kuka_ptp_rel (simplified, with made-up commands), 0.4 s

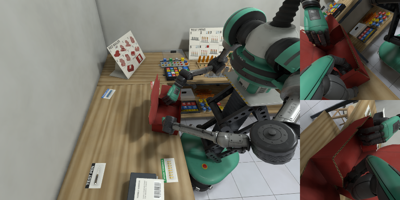R joints 0 19 -27 115 -163 62 123, 425 -79 49, 52 -25 -82, 24 96 -15, 0, tips 17 40 124, 21 53 126, 5 48 123, -12 44 120, -27 49 109. L joints 66 45 -93 82 114 -55 -82, 429 133 28, 0 1 -100, 22 97 1, 30, tips 16 -29 125, 24 -73 123, 4 -75 121, -16 -74 119, -29 -92 108. Torso joints 342. Base. Camera 565 583 713, -3 -72 -69, -100 5 -1

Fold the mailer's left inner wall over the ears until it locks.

R: SET_ring({ring_x 0.1, ring_y -1.3, ring_z -0.1})
L: GRIP(23.8)
L: SET_thumb({thumb_x -0.5, thumb_y -10.6, thumb_z -2.3})
L: SET_index({index_x -1.2, index_y 0.7, index_z 2.0})
L: SET_middle({middle_x 0.0, middle_y 5.2, middle_z 1.5})
L: SET_ring({ring_x 2.0, ring_y 4.6, ring_z 2.1})
